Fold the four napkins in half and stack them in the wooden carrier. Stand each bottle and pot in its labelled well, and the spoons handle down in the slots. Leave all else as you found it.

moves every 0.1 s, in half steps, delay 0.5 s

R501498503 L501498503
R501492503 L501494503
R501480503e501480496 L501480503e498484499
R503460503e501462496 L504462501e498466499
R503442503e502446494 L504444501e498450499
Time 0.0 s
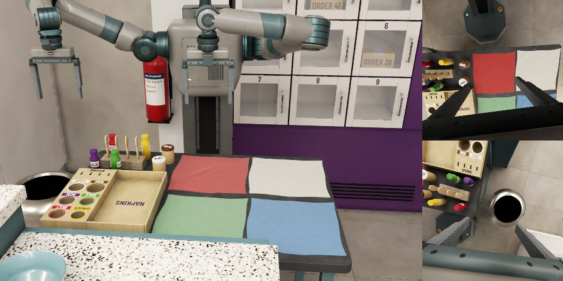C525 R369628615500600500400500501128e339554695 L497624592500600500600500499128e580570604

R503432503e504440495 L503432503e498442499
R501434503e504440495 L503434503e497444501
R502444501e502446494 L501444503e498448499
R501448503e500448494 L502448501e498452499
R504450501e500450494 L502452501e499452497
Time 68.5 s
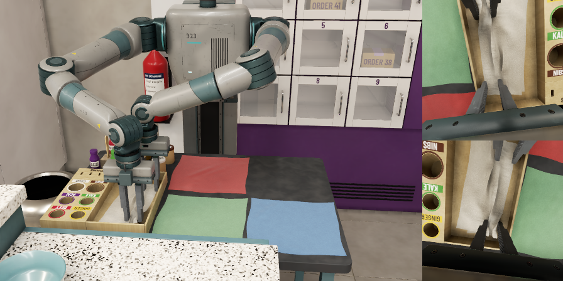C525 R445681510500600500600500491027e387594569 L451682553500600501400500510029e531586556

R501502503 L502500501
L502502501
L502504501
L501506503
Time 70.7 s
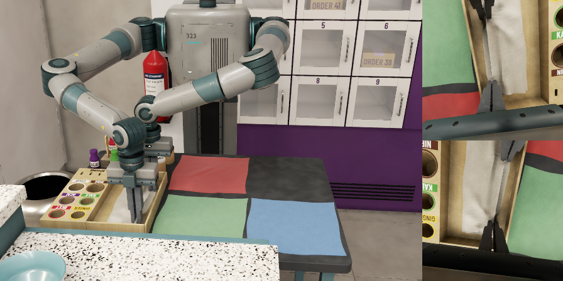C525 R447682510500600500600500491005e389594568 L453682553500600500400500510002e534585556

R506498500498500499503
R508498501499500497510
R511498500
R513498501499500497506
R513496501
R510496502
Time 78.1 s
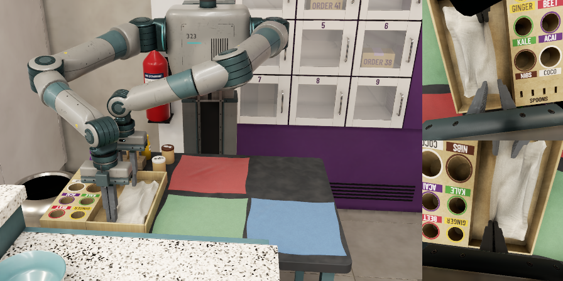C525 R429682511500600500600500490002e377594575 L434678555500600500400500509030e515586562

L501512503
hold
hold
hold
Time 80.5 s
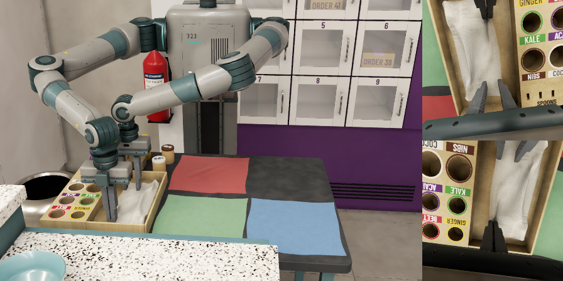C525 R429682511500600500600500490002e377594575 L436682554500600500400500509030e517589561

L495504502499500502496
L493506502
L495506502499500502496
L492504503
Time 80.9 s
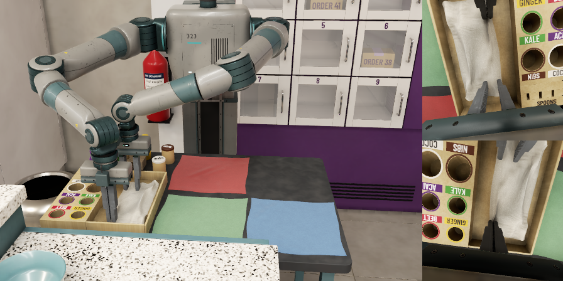C525 R429682511500600500600500490002e377594575 L436682554500600500400500509026e517589561

L492504503500500500493
L488504504500500500493
L490506503500500500495
hold
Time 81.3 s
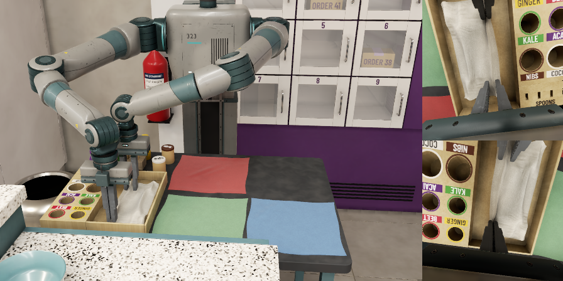C525 R429682511500600500600500490002e377594575 L435682554499600500400499509017e517589561

L497504503
hold
hold
hold
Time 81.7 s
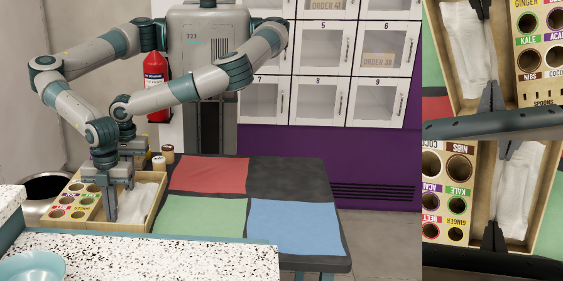C525 R429682511500600500600500490002e377594575 L434682554499600500400500509003e515589562

R500498504 L499500502
R501490503 L501492503
R503478503 L503478503
R506462502 L506464502
R509446504 L510446502
R512434502 L510436502
R510426502 L510428502
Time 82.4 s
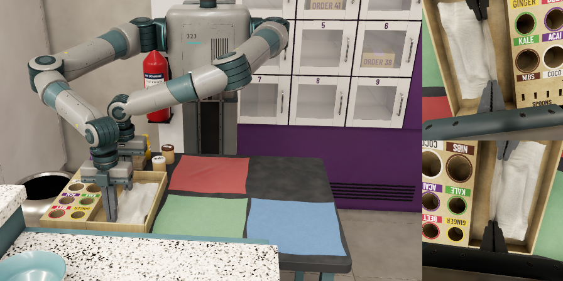C525 R429682511500600500600500490002e377594575 L433682555500600500400500509002e514589562

R508424501 L508424501
R506420500501500503500 L506420500502500501500
R504420501e504456495 L503420503
R501420503500500504500 L501420503501500503500
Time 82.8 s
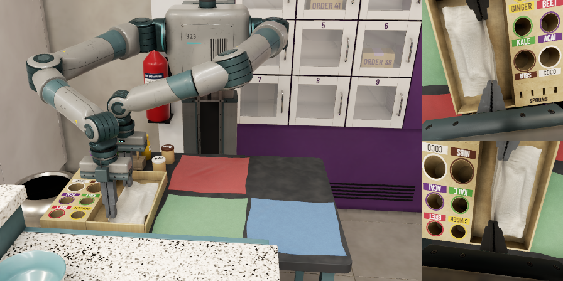C525 R429678511500600500600500490002e376592575 L434678555499600500400499509002e516586561

R499420504500500504500 L499420504500500504500
R496420505502500505500 L495420502500500506500
R492420503502500507500 L492422503500500506500
R488422504502500507500 L490422505502500507500
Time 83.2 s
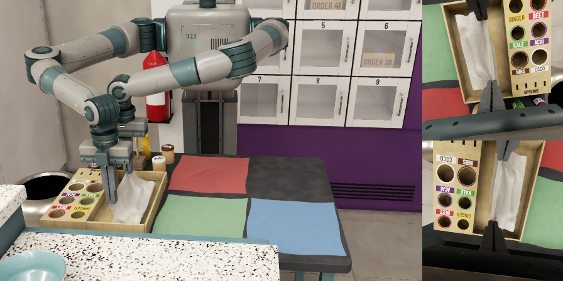C525 R431665511500600500600500490002e376586575 L435666554499600500400499509002e518578560

R486424503502500507500 L488424504502500507500
R483424504501500509500 L483424504502500507500
R479426505501500509500e506456502 L481426505501500509500
R476430506500500511500 L474430505501500509500
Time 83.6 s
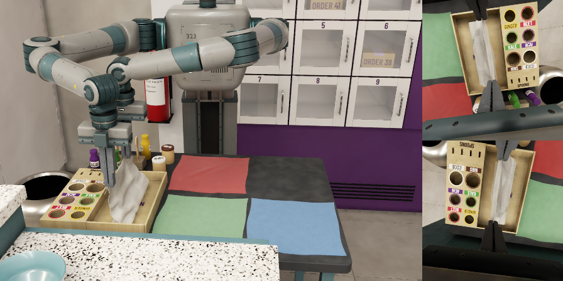C525 R430652511497600500600503490002e376578575 L434652554497600500400497509002e520571560

R472436506501500509500 L473438504501500509500
R472448506501500509500 L471448504501500509500
R471458504501500509500 L473460504501500509500
R477472504 L477472504
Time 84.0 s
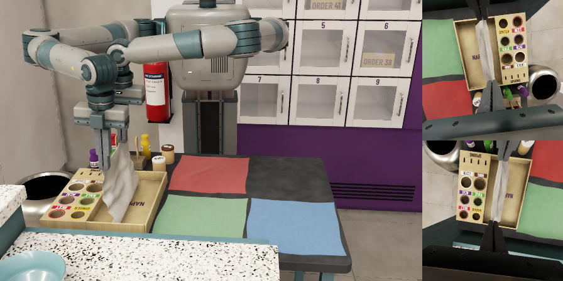C525 R428640511493600501599507490002e376572575 L432640555493600501401493509002e521564561

R481480504500500506500 L483482504500500506500
hold
L497494503
hold
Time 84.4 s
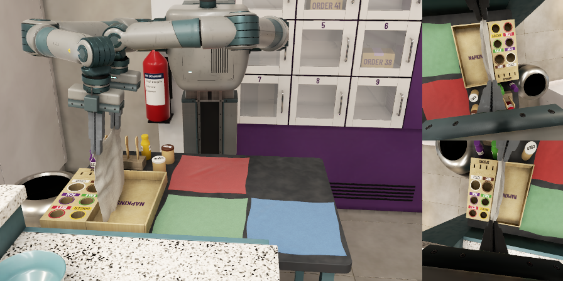C525 R423629512488599501599512491002e376565576 L427629555488599502401488509002e520560562

hold
R504502501 L503500503
R504506501 L505506504
R506512502 L507512503
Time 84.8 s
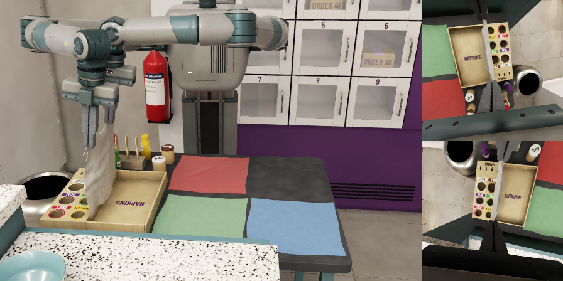C525 R419625512485599501598515491002e376563577 L424626555485599502402485509002e519559563

R510518502 L510518502
R514524501 L515524499
R521528502 L520530499
R528530500501500498500 L526532499499500497500
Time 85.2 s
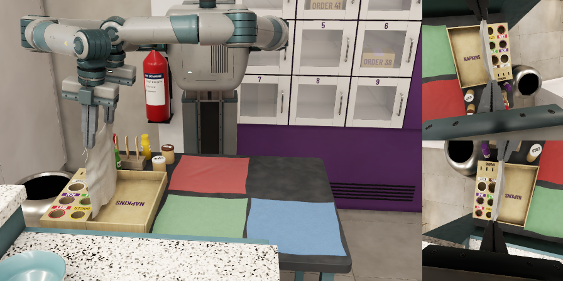C525 R419625512485599501598515491002e376563577 L423626555484599502402484509002e519559563

R532530500500500496500 L532530500500500496500
R535528499 L534528500500500496500
R537526499500500496500 L537528499500500496500
R537528499500500496500 L537528499500500496500
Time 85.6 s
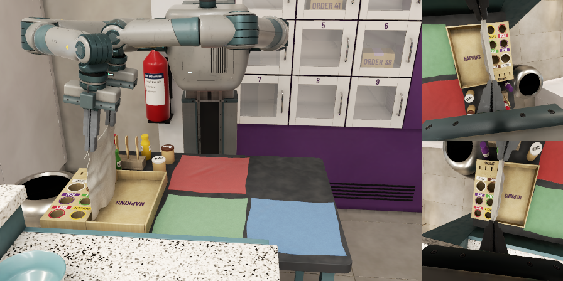C525 R420628512485599502598515491002e376565576 L424628555484599502402484509002e520560562

R537528499500500496500 L539528500500500496500
R537528499498500495500e515514489 L537528499500500496500
R537526499498500495500 L537528499500500494500
R536528501498500493500 L537528499500500494500
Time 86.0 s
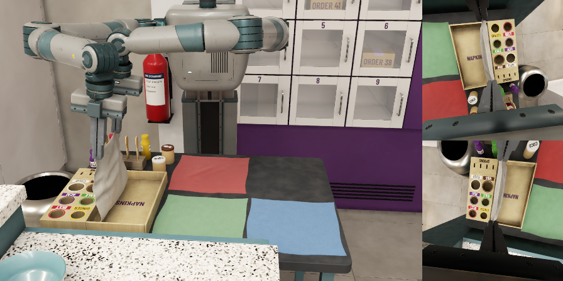C525 R425634512486599502599514491002e378568574 L429634555486599501401486509002e523562561

R536528501 L537528499500500494500
R535528499500500494500 L537528499500500496500
R537528497500500496500 L537528499498500495500
R537528499500500496500 L537528499498500495500
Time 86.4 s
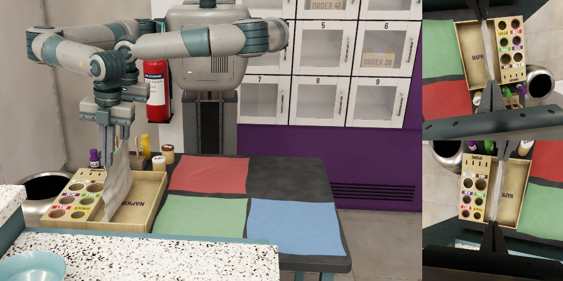C525 R431639511489599501599511491002e380571572 L435639554489599501401488509002e527564559

R536528501498500495500 L537528499500500494500
R534526500498500495500 L537528499500500494500
R535528499498500493500 L535528499
R535528499 L534528500498500495500
